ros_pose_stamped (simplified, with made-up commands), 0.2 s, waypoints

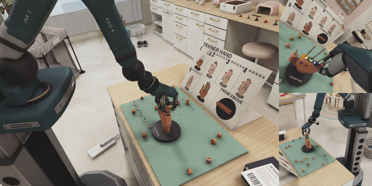R 519 67 178, 0 0 -100, 99 11 0, 15, tips 15 26 124, 15 68 126, 7 44 67. Base. Camera 465 -512 685, -7 81 -58, 99 0 -12
pose: {position: {x: 0.5189, y: 0.0666, z: 0.1782}, orientation: {x: -0.666, y: -0.746, z: 0.001, w: 0.001}}
gripper: {position: 0.0154}
thumb: {thumb_x: 0.0154, thumb_y: 0.0258, thumb_z: 0.1243}
index: {index_x: 0.0148, index_y: 0.0681, index_z: 0.1256}
middle: {middle_x: 0.0067, middle_y: 0.0444, middle_z: 0.0669}
base: {forward: 0.0000, left: 0.0000, turn_left: 0.000}

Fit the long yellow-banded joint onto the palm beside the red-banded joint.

pose: {position: {x: 0.5190, y: 0.0664, z: 0.1785}, orientation: {x: -0.666, y: -0.746, z: 0.001, w: 0.001}}
gripper: {position: 0.0153}
thumb: {thumb_x: 0.0155, thumb_y: 0.0247, thumb_z: 0.1243}
index: {index_x: 0.0145, index_y: 0.0690, index_z: 0.1256}
middle: {middle_x: 0.0067, middle_y: 0.0424, middle_z: 0.0719}
base: {forward: 0.0002, left: 0.0000, turn_left: 0.000}
